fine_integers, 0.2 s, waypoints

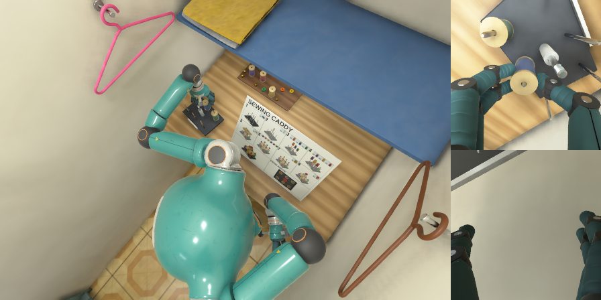R 266 -113 109, 17 -99 -1, 35 7 -93, 126, tips 0 -75 146, 12 74 147, -12 74 147. L -117 561 91, 2 0 -100, -98 -18 -2, 22, tips 0 19 145, 12 -20 146, -12 -20 146. Base. Camera 166 38 1073, -15 28 -95, 99 10 -13
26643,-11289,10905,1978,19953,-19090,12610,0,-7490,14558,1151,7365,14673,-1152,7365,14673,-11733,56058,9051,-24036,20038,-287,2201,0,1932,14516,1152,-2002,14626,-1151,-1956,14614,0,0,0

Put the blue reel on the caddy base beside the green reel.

26647,-11303,10903,1978,19954,-19089,12610,0,-7487,14559,1152,7360,14675,-1151,7360,14675,-11669,55985,6951,-24021,20036,-259,695,0,884,14145,1151,-1305,14413,-1151,-1277,14355,-5,2,2
